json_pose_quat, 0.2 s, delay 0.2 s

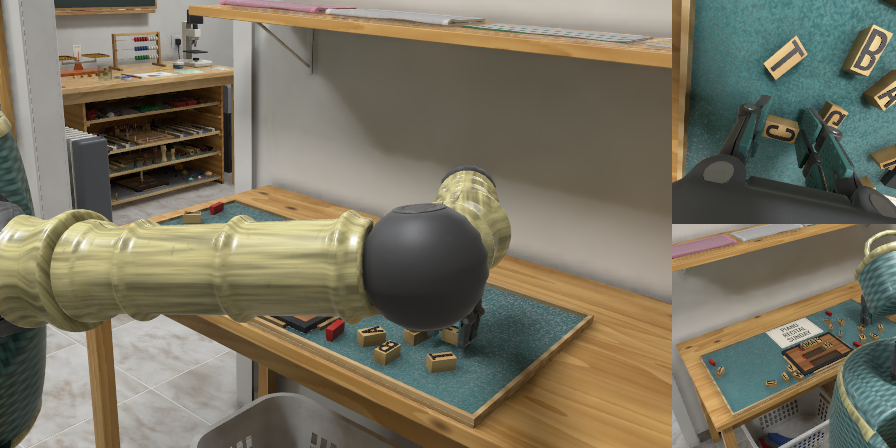R 695 -450 48, -1 0 -100, -14 99 0, 41. Camera -206 -1054 601, 67 66 -34, 71 -70 4
{"arm": {"position": [0.695, -0.450, 0.048], "rotation": [0.003, 0.071, -0.997, 0.000], "gripper": 0.041}}

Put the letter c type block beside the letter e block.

{"arm": {"position": [0.689, -0.425, 0.089], "rotation": [0.004, 0.013, -1.000, 0.006], "gripper": 0.031}}
